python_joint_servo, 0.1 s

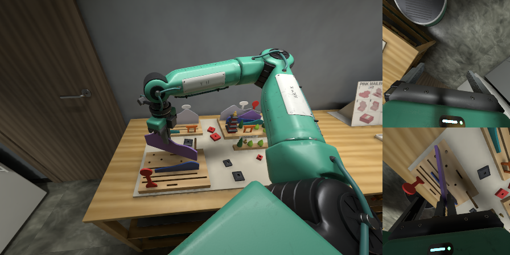R joints 116 44 -104 119 -71 86 39, 473 -172 211, -3 -2 -100, 54 -84 0, 6. L joints 117 74 -95 123 107 -102 51, 431 364 255, 0 0 -100, 0 100 0, 110. Torso joints 543. Base. Head -34 39. Camera 125 -47 565, 64 -44 -63, -57 -82 0
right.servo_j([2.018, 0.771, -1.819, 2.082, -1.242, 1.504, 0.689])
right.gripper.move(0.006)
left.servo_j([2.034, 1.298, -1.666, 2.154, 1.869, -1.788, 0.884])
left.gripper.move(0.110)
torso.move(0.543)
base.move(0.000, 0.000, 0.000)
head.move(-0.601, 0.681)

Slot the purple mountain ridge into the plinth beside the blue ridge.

right.servo_j([1.977, 0.742, -1.796, 2.143, -1.277, 1.490, 0.528])
right.gripper.move(0.000)
